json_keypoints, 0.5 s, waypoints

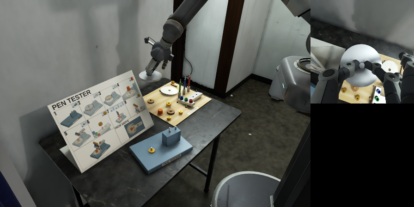R 734 -151 220, 45 -8 -89, -17 -99 0, 9, tips 0 -18 175, 30 101 174, 0 14 178, -30 101 174. Base. Camera 368 853 745, 27 -78 -57, -95 -32 -1
{"arm": {"points": [680.7, -141.3, 327.3, 736.8, -136.4, 220.3, 732.0, -164.9, 220.4], "thumb": [0.0, -18.3, 174.8], "index": [30.3, 100.6, 173.8], "middle": [0.0, 13.9, 177.6], "ring": [-30.3, 100.6, 173.8]}, "base": [0.0, 0.0, 0.000]}

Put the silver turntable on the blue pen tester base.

{"arm": {"points": [649.8, -71.1, 405.8, 704.3, -60.2, 298.9, 704.7, -80.2, 298.9], "thumb": [0.0, 2.9, 165.0], "index": [30.3, 94.3, 176.2], "middle": [0.0, -19.3, 159.3], "ring": [-30.3, 94.3, 176.2]}}
